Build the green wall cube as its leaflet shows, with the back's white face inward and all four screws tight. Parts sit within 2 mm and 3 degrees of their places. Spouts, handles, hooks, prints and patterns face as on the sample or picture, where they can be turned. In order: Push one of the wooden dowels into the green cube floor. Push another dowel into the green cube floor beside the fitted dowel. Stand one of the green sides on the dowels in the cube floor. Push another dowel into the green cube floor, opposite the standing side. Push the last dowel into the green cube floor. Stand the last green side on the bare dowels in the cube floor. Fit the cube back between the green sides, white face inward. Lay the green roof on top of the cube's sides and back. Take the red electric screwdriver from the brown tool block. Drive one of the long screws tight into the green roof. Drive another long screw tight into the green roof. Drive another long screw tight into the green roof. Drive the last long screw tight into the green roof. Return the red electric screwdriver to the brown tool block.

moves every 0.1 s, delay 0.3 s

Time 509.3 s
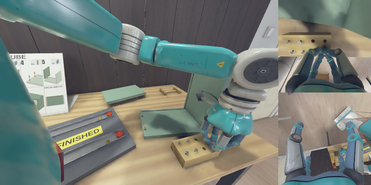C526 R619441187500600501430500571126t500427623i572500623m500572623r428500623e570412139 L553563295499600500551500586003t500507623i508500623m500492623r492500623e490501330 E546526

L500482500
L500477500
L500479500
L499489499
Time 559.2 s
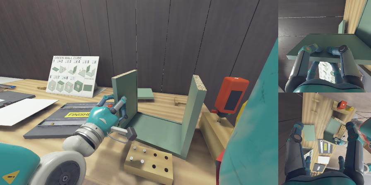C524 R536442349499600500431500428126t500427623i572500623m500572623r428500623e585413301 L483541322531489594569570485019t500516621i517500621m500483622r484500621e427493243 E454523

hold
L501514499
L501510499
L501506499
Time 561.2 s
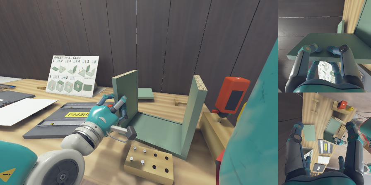C524 R536442349499600500431500428126t500427623i572500623m500572623r428500623e585412301 L483540322531491594569570484024t500519622i518500622m500481623r481500622e426492243 E454523

L493501478t500505501i505500501m500494500r494500501
L491500474m500498500
L492499475
L495499484
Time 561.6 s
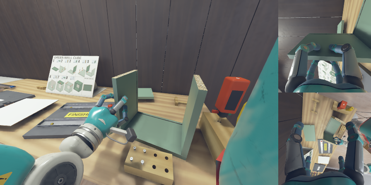C524 R536442349499600500431500428126t500427623i572500623m500572623r428500623e585412301 L483541320532491594569570483038t500526622i525500622m500474623r475500623e425491242 E454523

hold
hold
hold
Li501500500
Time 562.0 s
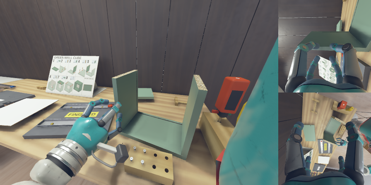C524 R536442349499600500431500428126t500427623i572500623m500572623r428500623e585412301 L479541310531491595569570484042t500527623i527500623m500472623r472500623e420490240 E454523

L499497498t500497500i497500500m500504500r504500500
L487487490t500496500i496500500m500505500r505500500
L474477481t500496500m500505500r505500500
L464475474t500496500i496500500m500505500r505500500e471469486
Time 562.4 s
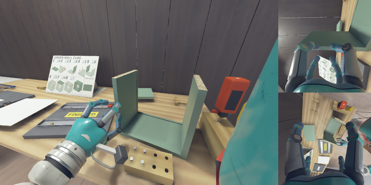C524 R536442349499600500431500428126t500427623i572500623m500572623r428500623e585412301 L479541310532491594569570484042t500527623i527500623m500472623r472500623e420490240 E454523

L464479472t500498499i496500499m500505498r505500498e472473483
L478487482500500500500t500489496i484500494m500517493r517500493
L492495493t500497499i495500498m500506498r505500498
Lt500490496i485500493m500515493r515500493
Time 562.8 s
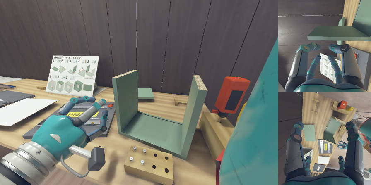C524 R536442349499600500431500428126t500427623i572500623m500572623r428500623e585412301 L469534303531491595569571484032t500523623i523500623m500477623r477500623e411481236 E454523

Lt500504503i507500504m500492504r492500504
Lt500505503i508500504
hold
B500500503
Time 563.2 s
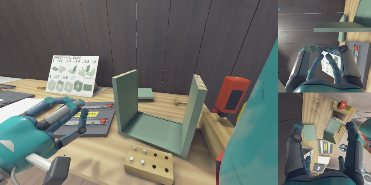C524 R536442349499600500431500428126t500427623i572500623m500572623r428500623e585412301 L464531299532491594569571483013t500515620i513500619m500489619r488500619e406477232 E454523

B500500513
Lm500499500 B500500528
B500500544
R499499500 L499499500 B500501556
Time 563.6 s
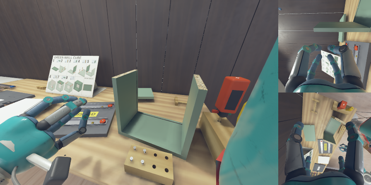C524 R536442349499600500431500428126t500427623i572500623m500572623r428500623e585412301 L464531299532491594569571484026t500520623i520500623m500481623r480500623e406477232 E454523

B500502566
R498499500 L499499500 B500504572
B500506574
B500508574
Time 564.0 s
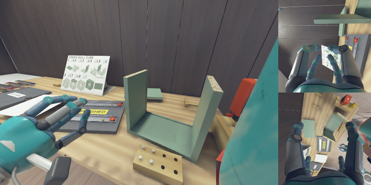C524 R536442349499600500431500428126t500427623i572500623m500572623r428500623e585412301 L463531299532491594569571484027t500520623i520500623m500480623r480500623e406477232 E454523

B500510572
B500512565
B499514554
B498516541
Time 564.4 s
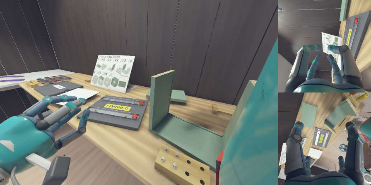C524 R536442349499600500431500428126t500427623i572500623m500572623r428500623e585412301 L463531299532491594569571484027t500520623i520500623m500480623r480500623e406477232 E454523

B498517530
R502498499 B498519518
R501499499 B500500499
hold
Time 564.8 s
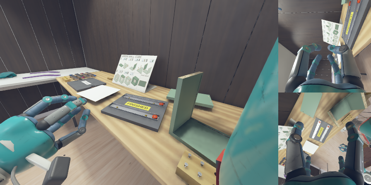C524 R536442349500600500431500428126t500427623i572500623m500572623r428500623e585412301 L463531299532491594569570483027t500520623i520500623m500480623r480500623e406477232 E454523

hold
hold
hold
hold
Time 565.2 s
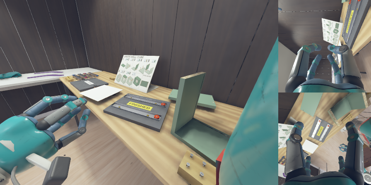C524 R536442349499600500431500428126t500427623i572500623m500572623r428500623e585412301 L463531299531491595569571484027t500520623i520500623m500480623r480500623e406477232 E454523

hold
hold
R501498498
hold
